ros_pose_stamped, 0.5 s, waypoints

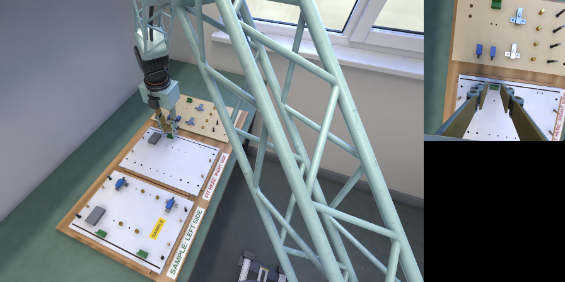R 547 644 82, 0 0 -100, 0 -100 0, 38. Camera 50 239 750, 59 24 -78, 38 -93 0
pose: {position: {x: 0.5465, y: 0.6443, z: 0.0822}, orientation: {x: -1.000, y: 0.000, z: -0.002, w: 0.001}}
gripper: {position: 0.0379}

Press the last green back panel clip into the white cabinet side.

pose: {position: {x: 0.6506, y: 0.6541, z: 0.1122}, orientation: {x: -1.000, y: 0.000, z: 0.000, w: 0.000}}
